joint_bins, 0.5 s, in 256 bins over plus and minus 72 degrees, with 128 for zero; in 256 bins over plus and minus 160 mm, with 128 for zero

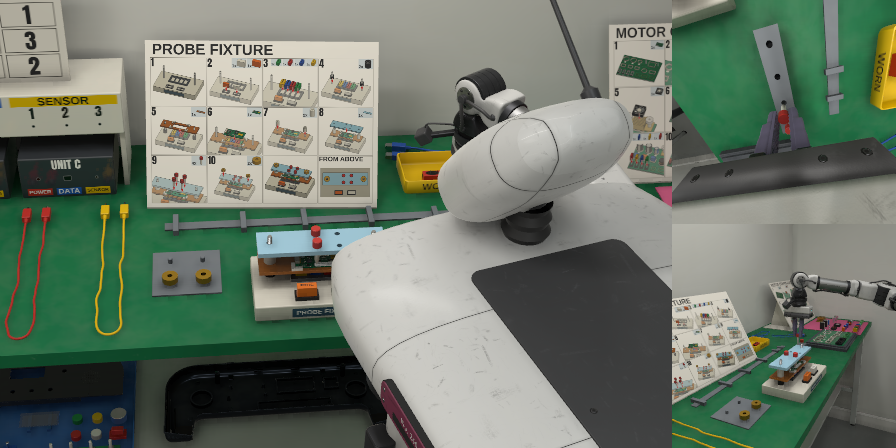R joints 74 100 -81 91 -79 98 -57, 719 -254 90, 0 1 -100, 97 -26 0, 15. Torso joints 506. Camera -642 568 1205, 74 -32 -60, -37 -93 3

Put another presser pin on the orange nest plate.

124 139 137 123 138 138 131 26 128
